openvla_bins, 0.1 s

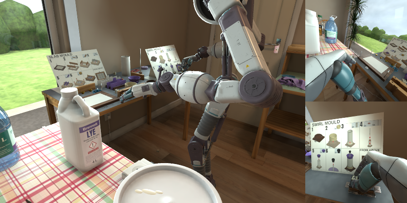R 289 -300 1922, -44 89 -7, -70 -30 65, 6, tips 22 39 153, 24 76 155, 9 55 82. L -109 -23 1179, -40 38 83, 88 -10 46, 119, tips 21 14 152, 30 -130 154, 6 -130 154. Base. Camera 1304, 1 -92 -40

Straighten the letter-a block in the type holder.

128 127 127 131 127 131 0 128 128 128 128 128 128 128 128 128 128 128 128 128 128 128 255 128 128 128 128 128 128 128 128 128 128 128 128
